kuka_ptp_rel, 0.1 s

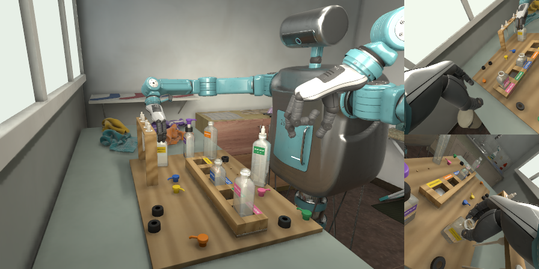R joints 91 40 -80 56 118 -83 -76, 576 -258 137, 0 0 -100, 0 100 0, 25, tips 15 27 124, 24 67 126, 7 67 125. L joints 89 91 -49 120 107 -79 20, 386 347 312, -6 -20 -98, -95 30 0, 25, tips 15 -19 124, 15 -74 125, 7 -44 74. Torso joints 298. Base. Camera 749 745 447, -32 -90 -28, -94 33 2

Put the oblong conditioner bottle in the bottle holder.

R: GRIP(16.7)
R: SET_thumb({thumb_x 0.1, thumb_y 1.7, thumb_z 0.0})
R: SET_index({index_x 0.0, index_y -3.0, index_z -1.0})
R: SET_middle({middle_x 0.0, middle_y -1.1, middle_z 0.0})
L: GRIP(25.1)
